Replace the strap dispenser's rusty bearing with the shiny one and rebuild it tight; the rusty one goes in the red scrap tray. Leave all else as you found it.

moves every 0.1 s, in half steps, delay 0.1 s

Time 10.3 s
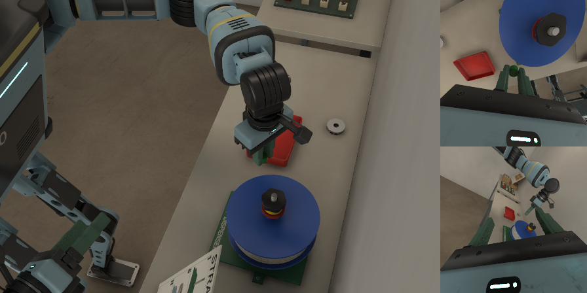C554 R437679346550508586563428470088e346666255 L505708395500600500418500443019e470657464

R570508583514508509500 L490548554500538500500
R572514581508508508500 L490568548500532502500
R572518579502510508500 L492588542500528502500e490532535
R574524579496514508500 L495604530500520500500
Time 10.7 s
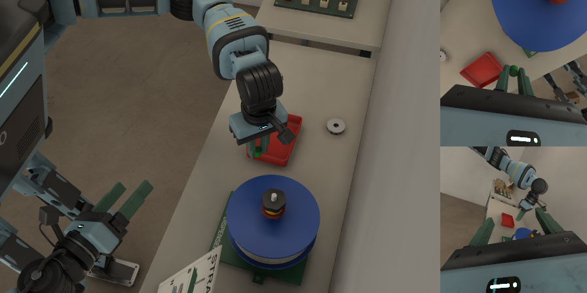C554 R452682365555505583566436461088e371673261 L503723405500600500406500466019e468663474

R573530577492518506500 L497608518500512500500
R571540569484522503500e614476553 L498608508
R565548559478526499500 L500598502
R554548544474526497500 L500572500500500498500
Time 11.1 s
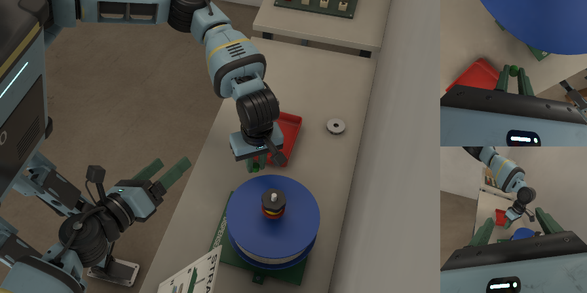C554 R466689379565513575562434458088e391670269 L503743408499600500404499471019e467671474

R541542530476524495500 L500546498
R525532517480520495500 L498528498
R512522507486514497500 L498520500
R506508502 L500510500
